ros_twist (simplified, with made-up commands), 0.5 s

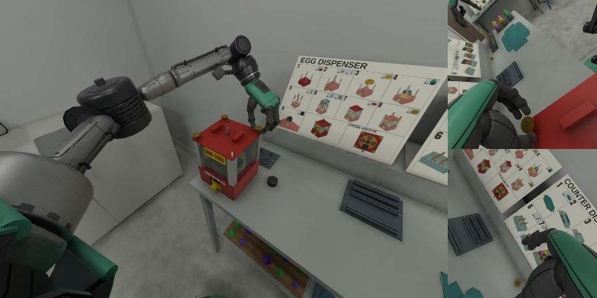R 459 -440 1086, -1 1 -100, 96 26 -1, 96, tips 15 -12 123, 24 106 124, 6 106 126, -10 41 66, -22 39 60. L 567 126 1025, 2 2 -100, 28 96 2, 26, tips 16 -24 124, 24 -64 125, 5 -66 124, -10 -41 57, -22 -41 52. Base. Head 25 34. Camera 134 37 1308, 68 35 -65, 42 -91 -5

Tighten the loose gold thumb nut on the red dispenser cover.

right_twist: {linear: {x: 0.000, y: 0.000, z: 0.000}, angular: {x: 0.00, y: 0.00, z: 0.00}}
right_gripper: {position: 0.096}
right_thumb: {thumb_x: 0.000, thumb_y: 0.000, thumb_z: 0.000}
right_index: {index_x: 0.000, index_y: 0.000, index_z: 0.000}
right_middle: {middle_x: 0.000, middle_y: 0.000, middle_z: 0.000}
right_ring: {ring_x: 0.000, ring_y: 0.000, ring_z: 0.000}
right_little: {little_x: 0.000, little_y: 0.000, little_z: 0.000}
left_twist: {linear: {x: 0.003, y: 0.003, z: 0.002}, angular: {x: -0.04, y: 0.00, z: 1.90}}
left_gripper: {position: 0.022}
left_thumb: {thumb_x: 0.000, thumb_y: -0.004, thumb_z: -0.001}
left_index: {index_x: 0.000, index_y: 0.000, index_z: 0.000}
left_middle: {middle_x: 0.000, middle_y: 0.000, middle_z: 0.000}
left_ring: {ring_x: 0.000, ring_y: 0.000, ring_z: 0.000}
left_little: {little_x: 0.000, little_y: 0.000, little_z: 0.000}
cmd_vel: {linear: {x: 0.000, y: 0.000}, angular: {z: 0.000}}
head: {pan: 0.00, tilt: 0.00}
